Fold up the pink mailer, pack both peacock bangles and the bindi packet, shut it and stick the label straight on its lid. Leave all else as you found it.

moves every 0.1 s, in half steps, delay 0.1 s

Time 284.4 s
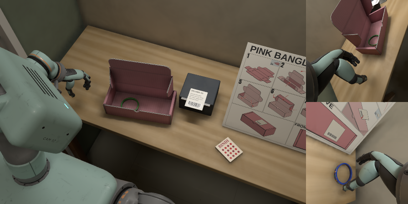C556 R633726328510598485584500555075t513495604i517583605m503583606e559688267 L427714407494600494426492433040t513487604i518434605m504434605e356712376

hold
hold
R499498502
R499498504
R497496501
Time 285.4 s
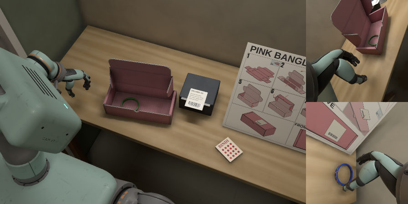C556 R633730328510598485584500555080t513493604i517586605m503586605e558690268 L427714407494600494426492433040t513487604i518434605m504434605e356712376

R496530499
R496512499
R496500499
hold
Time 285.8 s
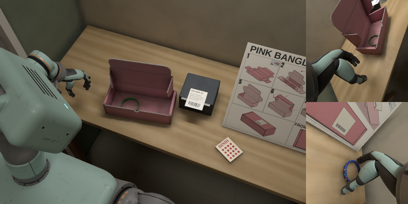C556 R633736328510598485584500555081t513490603i517590604m503590606e557692268 L427714407494600494426492433040t513487604i518434605m504434605e356712376

R498496499
Rt500502501i500497501m501497500
Rt500508501i500492501m501491499
Rt500512501i500489501m500488500
Rt500512501i500487500m500488500
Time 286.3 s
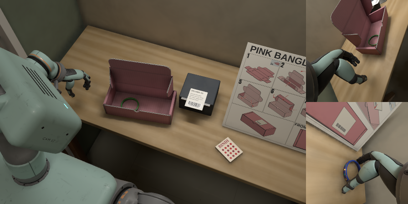C556 R633736328510598485584500555074t513495604i517581605m504582605e557692269 L427714407494600494426492433040t513487604i518434605m504434605e356712376

Ri500489500m500488500
Rt500502500i501500500m500495500
Rt500496499i500499500m500501500
Rt500503501i500496500m500501499
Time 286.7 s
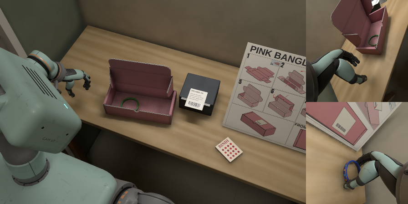C556 R633736328510598485584500555063t513500605i518576605m503574605e557692269 L427714407494600494426492433040t513487604i518434605m504434605e356712376

Rt500510502i500492500m500499500
Rt500513501i500490500m500494500
Rt500511501i500490500
hold
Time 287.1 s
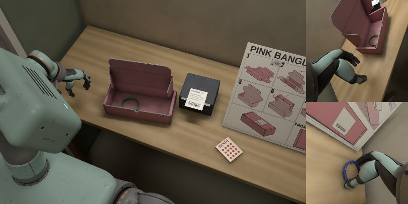C556 R633736328510598485584500555061t513501606i518574605m503574605e557692269 L427714407494600494426492433040t513487604i518434605m504434605e356712376

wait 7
R498488499
R498476499
R496456499
R496442499
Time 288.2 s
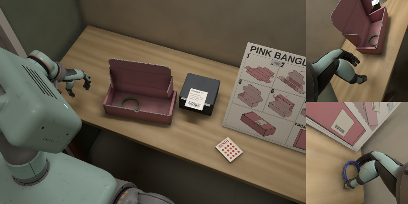C556 R633733328510598485584500555060t513500606i518573605m503573605e558690268 L427714407494600494426492433040t513487604i518434605m504434605e356712376

R498456499
hold
hold
hold
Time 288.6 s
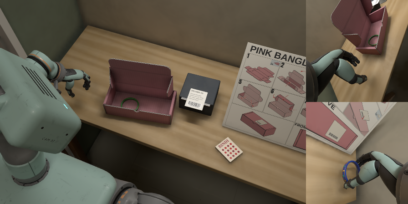C556 R633726328510598485584500555060t513500606i518573605m503573605e559688267 L427714407494600494426492433040t513487604i518434605m504434605e356712376

R489456503500498500500
R474422508500492500500
R442440521500482500500t501511501i499491500
R417470533500472500500
